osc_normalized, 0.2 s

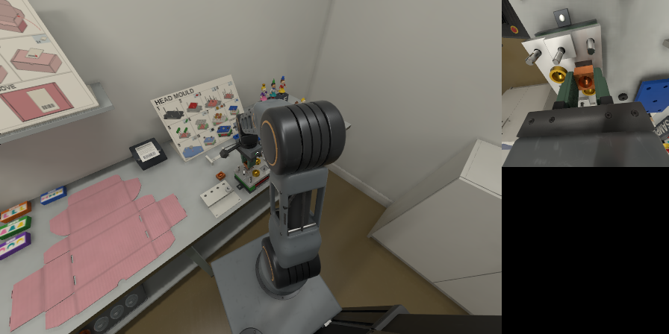R 439 -76 95, 0 0 -100, 97 23 0, 27. Base. Head -27 49. Camera 9 131 611, 58 -30 -76, -45 -89 0

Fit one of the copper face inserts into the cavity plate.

[-0.004, -0.001, -0.035, 0.000, 0.000, 0.000, 1.00, 0.000, 0.000, 0.000, 0.000, 0.000]
